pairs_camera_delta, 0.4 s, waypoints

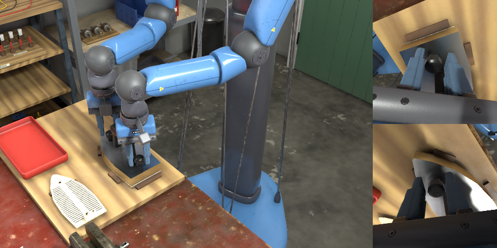R -220 16 1262, 1 81 59, 99 -10 12, 32. L -125 91 1159, 1 80 59, -99 11 -12, 32. Base. Camera 1623, -1 -81 -59

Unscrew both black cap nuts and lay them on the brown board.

R: position x=+1 y=+0 z=+1 rotation rx=+0.0 ry=+2.0 rz=+1.5 grip=-17 | L: position x=-1 y=+0 z=+0 rotation rx=+0.1 ry=+2.4 rz=+1.7 grip=-17 | base forward=+0 left=+0 turn_left=+0.0
